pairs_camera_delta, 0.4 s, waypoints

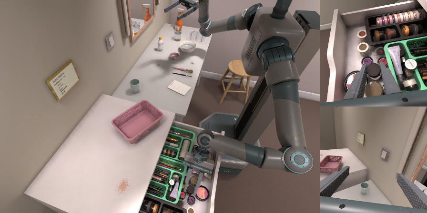R 77 -586 1168, -80 58 -15, -55 -62 55, 128. L 140 388 858, -23 96 18, -93 -27 24, 34. Camera 949, 0 -66 -75

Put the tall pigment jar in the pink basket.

R: position x=+0 y=+0 z=+0 rotation rx=+0.0 ry=+0.0 rz=+0.0 | L: position x=+0 y=-13 z=-15 rotation rx=+0.0 ry=+0.0 rz=+0.1 grip=-5
